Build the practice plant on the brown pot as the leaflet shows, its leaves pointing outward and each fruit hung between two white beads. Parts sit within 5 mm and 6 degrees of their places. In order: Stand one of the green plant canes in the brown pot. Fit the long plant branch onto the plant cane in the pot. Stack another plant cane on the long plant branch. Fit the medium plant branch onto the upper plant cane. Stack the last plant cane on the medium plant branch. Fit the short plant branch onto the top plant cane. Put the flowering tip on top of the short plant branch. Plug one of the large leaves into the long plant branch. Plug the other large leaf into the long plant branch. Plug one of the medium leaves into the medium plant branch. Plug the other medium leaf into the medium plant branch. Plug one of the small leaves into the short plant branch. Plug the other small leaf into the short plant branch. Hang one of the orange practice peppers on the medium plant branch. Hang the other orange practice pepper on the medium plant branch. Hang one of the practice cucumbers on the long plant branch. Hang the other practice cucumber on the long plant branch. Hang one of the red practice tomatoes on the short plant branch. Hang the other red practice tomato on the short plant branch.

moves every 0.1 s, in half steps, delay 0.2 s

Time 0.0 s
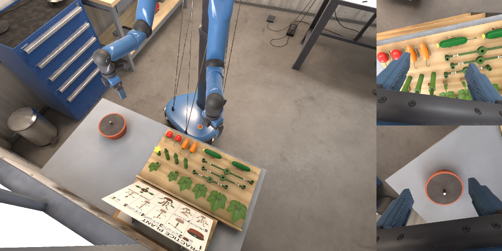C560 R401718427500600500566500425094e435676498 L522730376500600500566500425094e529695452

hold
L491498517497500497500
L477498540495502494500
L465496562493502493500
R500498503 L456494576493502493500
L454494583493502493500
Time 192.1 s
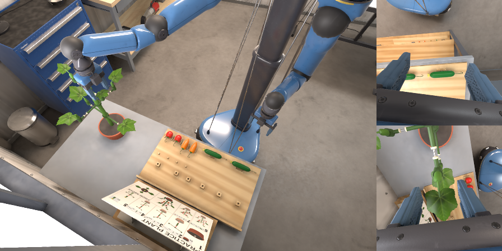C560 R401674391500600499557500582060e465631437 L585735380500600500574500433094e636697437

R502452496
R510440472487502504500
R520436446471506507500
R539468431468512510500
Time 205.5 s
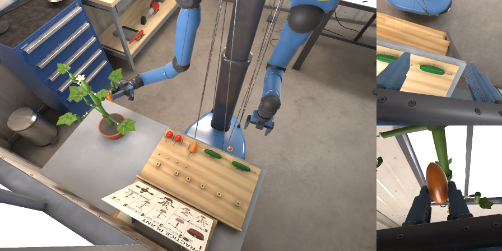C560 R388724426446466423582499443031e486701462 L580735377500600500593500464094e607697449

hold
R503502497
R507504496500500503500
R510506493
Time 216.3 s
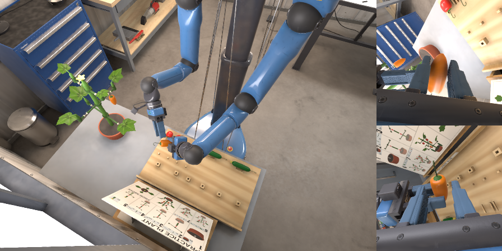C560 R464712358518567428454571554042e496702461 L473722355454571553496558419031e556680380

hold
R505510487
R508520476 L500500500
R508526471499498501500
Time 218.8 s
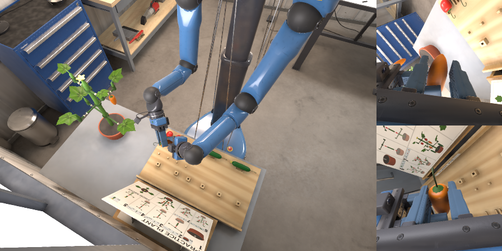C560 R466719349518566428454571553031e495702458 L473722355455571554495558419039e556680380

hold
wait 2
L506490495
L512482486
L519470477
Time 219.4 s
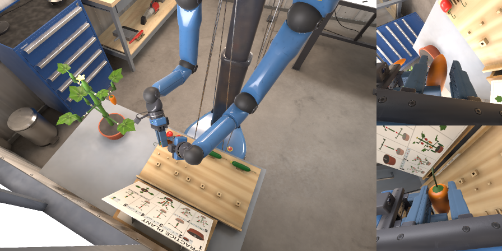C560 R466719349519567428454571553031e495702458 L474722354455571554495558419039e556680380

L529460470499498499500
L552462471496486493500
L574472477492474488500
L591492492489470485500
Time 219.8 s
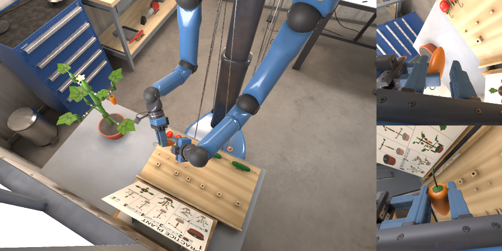C560 R466719349519567428454571553031e495702458 L481714348454573551500557418039e560681379

L600508505489470483540
L603522516489470483540
R497500500501502501500 L601528524489470483540
R482502501503510506500 L598530529491470481540
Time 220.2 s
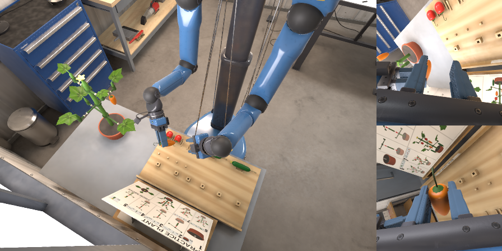C560 R466719349519567428454571553031e495702458 L502715348453582533526548416039e574692390

R467502503505518512500 L598530532491470481540
R455502504509524516500 L598530535492468480540
R447502505514528517500 L596528536492468480528
R445502505514530517500 L595526537492470480500
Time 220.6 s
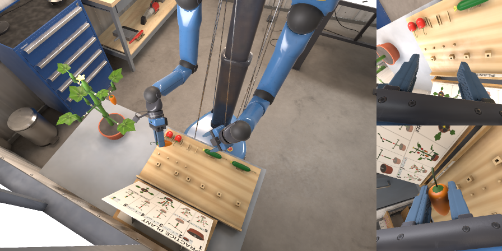C560 R459720350505571429455565562031e495702458 L523721355459590516551537423079e587700407

R440502506512530519500 L596526539492470480500
R438500506513530520500 L598524538495468480500
R436500508513530520500 L599524539497468479500
R433500507512530519500 L601524538498470477500
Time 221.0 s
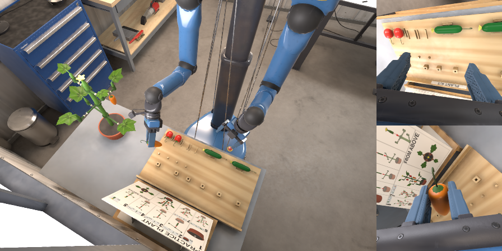C560 R446720351479576439463552577031e493701454 L544726363470595503572525436094e599702425

R432500509514528517500 L601522538501470477500
R429500512515530519500 L601522538502472476500
R427498513513530520500 L595524537504476475500
R426498514512528519500 L579522533505480476500
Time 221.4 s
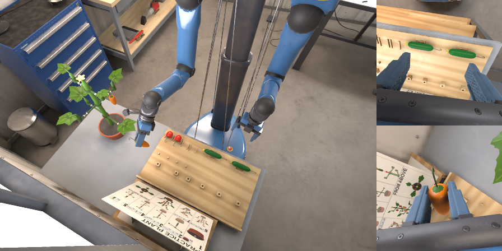C560 R431720353456577454475539589031e490701448 L566731371486599498588511454094e606699441

R424498518514528517500 L561518525505484482500
R421498521515530519500 L535510514503492489500
R424498524515530519500 L513504505
R427500530515528519500
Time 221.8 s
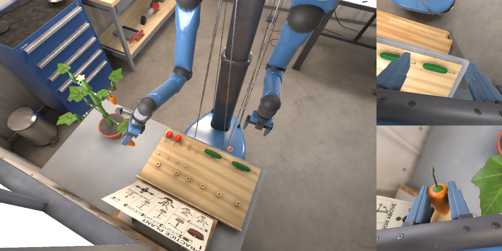C560 R414720357437573473491527596031e486699441 L579735377499600500593501465094e607697449

R427500536515528519500 L500500500
R428500540515528519500
R432502544515528519500
R435506547515528519500
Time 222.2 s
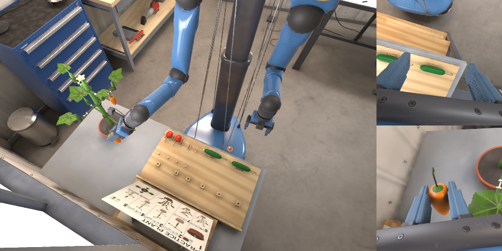C560 R398720364424565496509516598031e482697435 L580735377500600500593501464094e607697449

R436506549516528518500
R439506549516526518500
R444506549516526518500
R447506549516528520500
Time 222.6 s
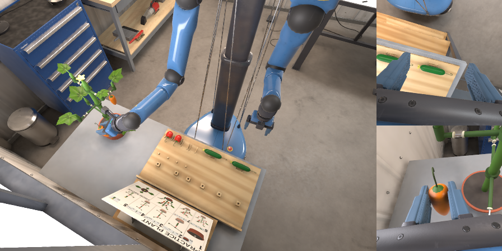C560 R384721375417553520528507596031e476694430 L580735377500600500593501464094e607697449

R450506546515528519500
R455506542515528516500
R459504538515526516500
R468502533514522515500
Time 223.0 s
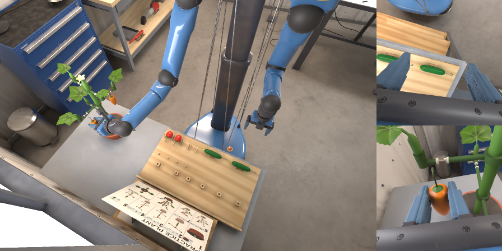C560 R372722385418537543547501588031e468689423 L580735377500600500593501464094e607697449

R476502525510516510500
R488502514505508506500
R497500506
hold
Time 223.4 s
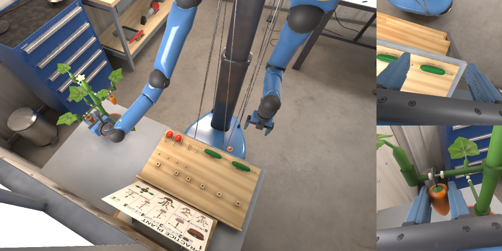C560 R367723391421526556557499582031e461682417 L580735377500600500593500464094e607697449

hold
hold
hold
R497502500499502501500
R496504501
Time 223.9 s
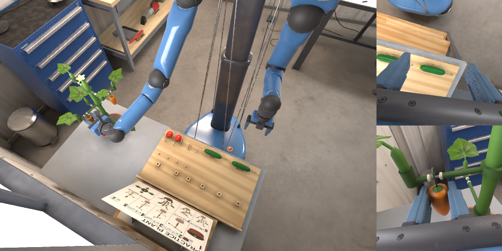C560 R367723391421526555557499582031e461682417 L580735377500600500593501464094e607697449

R494506505499502501500
R493510507
R493510504
R497510503
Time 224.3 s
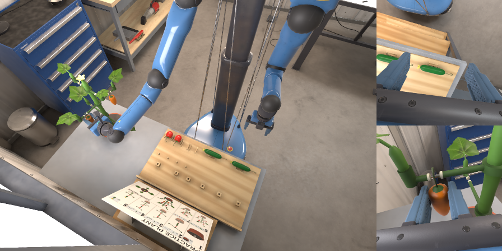C560 R366724391422526556558501581031e459681416 L580735377500600500593501464094e607697449

R499508501
hold
R500500500
hold
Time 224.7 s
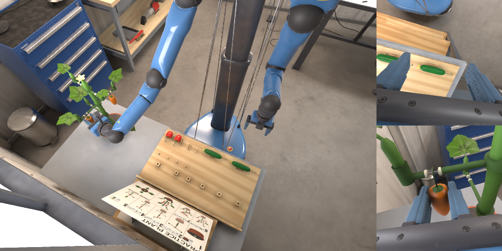C560 R365726392422526556558501581031e458680415 L580735377500600500593500464094e607697449

hold
R500500500500500500511
hold
hold
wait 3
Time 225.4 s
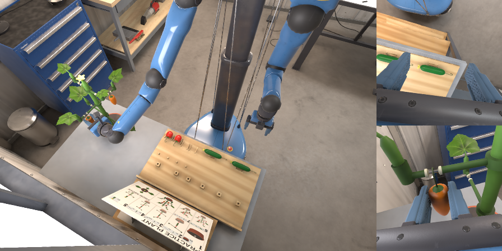C560 R365726392422526556558501581042e458680415 L580735377500600500593500464094e607697449

hold
hold
R507498496
R517494489
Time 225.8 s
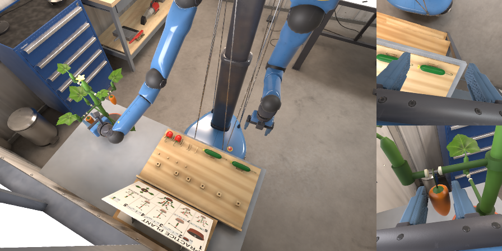C560 R365726392422526556558501581042e458680415 L580735377500600500593501464094e607697449

R529490481
R539486472499500499500
R558482457490498493500
R576478443482498487500
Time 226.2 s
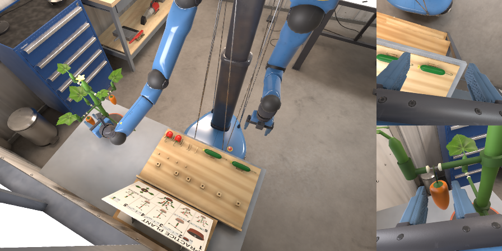C560 R371725388422527556558501581042e462681415 L580735377500600500593500464094e607697449

R586478439478498485500
R587478438478496485496
R589482440479496484500
R593486441481496482500
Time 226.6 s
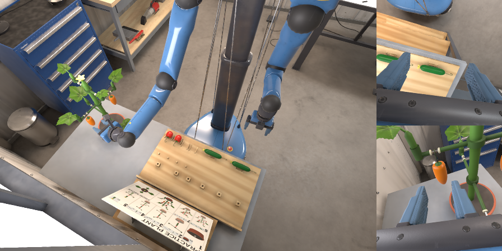C560 R389720374424543548556507582042e472686416 L580735377500600500593500464094e607697449

R598492447481496482500
R602502454481496482500
R605512463482496481500
R606518470482496481500
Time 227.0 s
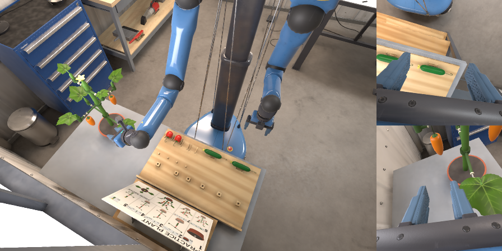C560 R410718363429559538555512583038e480688415 L580735377500600500593500464094e607697449

R607526477482496481500
R607532486484494480500
R605538493485494478500
R606542497485496478500
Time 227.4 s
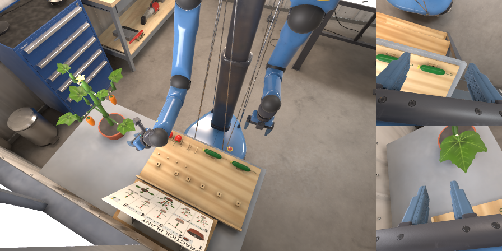C560 R434723357437573526553515583038e487691420 L580735377500600500593500464094e607697449

R605546501487496480500
R605550504488496478500
R604550507488496478500
R603550508490496477500
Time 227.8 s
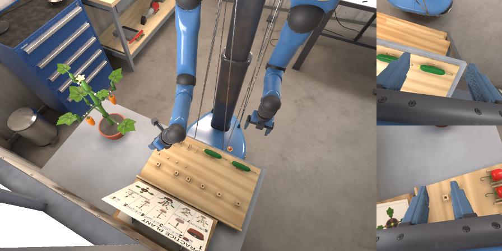C560 R457733357449584516552516584038e494695427 L580735377500600500593500464094e607697449

R602552509490494477500
R603552508490494477500
R602552509492496477500
R602554509494496476500
